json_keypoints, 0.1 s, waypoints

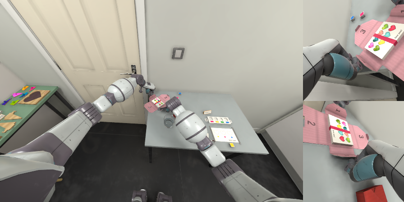R 658 -97 799, -4 -19 -98, 100 8 -5, 0, tips 48 77 127, 31 52 79, 7 50 80. L 842 115 824, 18 11 -98, -46 89 2, 0, tips 47 -79 127, 30 -53 79, 8 -50 80. Base. Camera 114 9 1539, 66 8 -75, 12 -99 0
{"right": {"points": [662.5, -73.9, 917.1, 648.0, -97.3, 799.9, 667.9, -95.7, 798.8], "thumb": [47.9, 77.2, 127.3], "index": [30.5, 51.8, 79.4], "middle": [7.4, 49.8, 79.8]}, "left": {"points": [819.8, 101.5, 941.5, 837.1, 124.1, 824.5, 846.3, 106.4, 824.1], "thumb": [47.2, -79.3, 126.7], "index": [29.6, -53.2, 79.4], "middle": [7.5, -49.9, 80.4]}, "base": [0.0, 0.0, 0.000]}

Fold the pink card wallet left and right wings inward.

{"right": {"points": [663.9, -73.9, 915.5, 648.9, -97.5, 798.4, 668.8, -95.7, 797.2], "thumb": [45.8, 80.4, 126.0], "index": [30.0, 52.4, 79.5], "middle": [7.4, 49.8, 79.7]}, "left": {"points": [809.0, 90.0, 937.6, 826.4, 113.5, 820.8, 835.6, 95.7, 820.3], "thumb": [46.2, -83.4, 124.4], "index": [29.6, -53.2, 80.4], "middle": [7.5, -49.8, 80.4]}, "base": [0.1, 0.0, 0.000]}
